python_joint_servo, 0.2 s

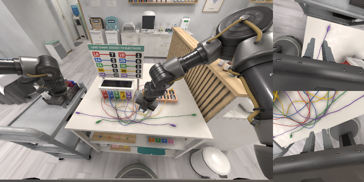R joints 114 8 -124 118 -42 -2 38, 452 -33 203, 12 22 -97, -35 -90 -25, 21. L joints 117 47 -134 108 -75 1 51, 485 457 208, 1 26 -96, 100 -6 0, 21. Torso joints 852. Base. Head 0 45. Camera 131 1 691, 71 0 -71, 0 -100 0
right.servo_j([1.993, 0.138, -2.171, 2.063, -0.730, -0.039, 0.655])
right.gripper.move(0.021)
left.servo_j([2.042, 0.827, -2.333, 1.878, -1.307, 0.016, 0.888])
left.gripper.move(0.021)
torso.move(0.852)
base.move(0.000, 0.000, 0.000)
head.move(0.001, 0.787)

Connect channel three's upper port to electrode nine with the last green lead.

right.servo_j([2.043, 0.162, -2.205, 2.115, -0.763, -0.022, 0.513])
left.servo_j([2.044, 0.827, -2.333, 1.879, -1.309, 0.017, 0.888])
head.move(0.002, 0.786)
